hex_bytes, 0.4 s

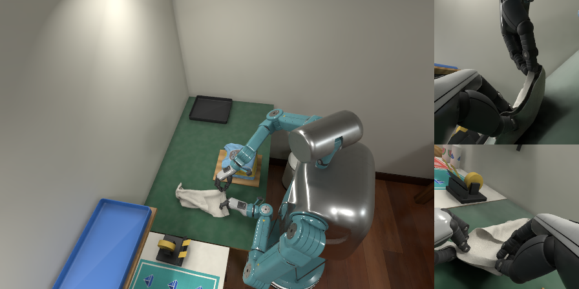R -25 1120 588, -8 92 -38, -98 -14 -13, 0, tips 16 43 122, 21 57 124, 4 55 123. L -29 1157 510, -70 69 17, 68 72 -16, 0, tips 13 -38 125, 19 -50 125, 3 -49 125. Base. Camera 1195, -4 78 62, 100 5 0

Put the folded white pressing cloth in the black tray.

8058057F07DB7D981AFFF8008008008008008008008008007F77CD7D880080A80AFFF800800800800800800800800800800800800
